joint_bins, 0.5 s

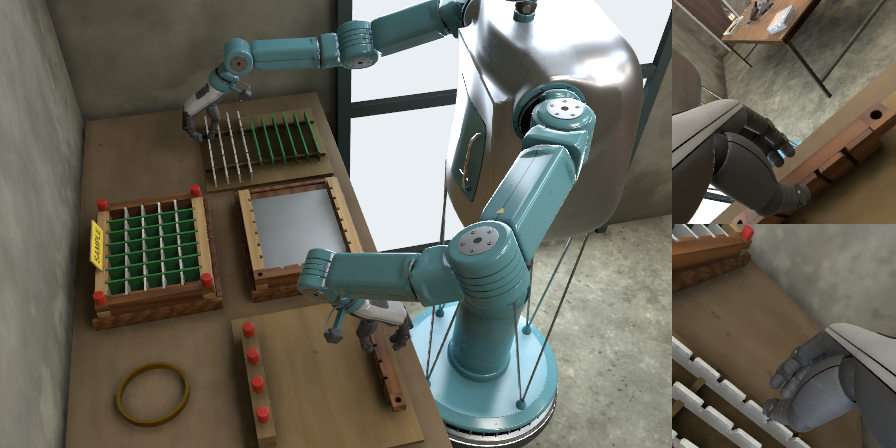R joints 63 21 -31 43 39 -55 -4, 696 -302 71, 0 0 -100, 99 13 0, 12, tips 15 33 124, 21 60 125, 4 60 125. L joints 92 58 -113 92 110 -92 -143, 353 365 68, 0 0 -100, 99 12 0, 33, tips 15 -23 124, 22 -71 126, 4 -70 125. Torso joints 319. Base. Camera 507 1092 1065, -7 -72 -69, -100 10 0

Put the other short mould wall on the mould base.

128 128 128 128 128 128 128 32 128 128 128 128 128 128 128 128 128 117 121 125 118 125 140 123 88 128 128 128 128 128 128 128 128 128 128 128 128 128
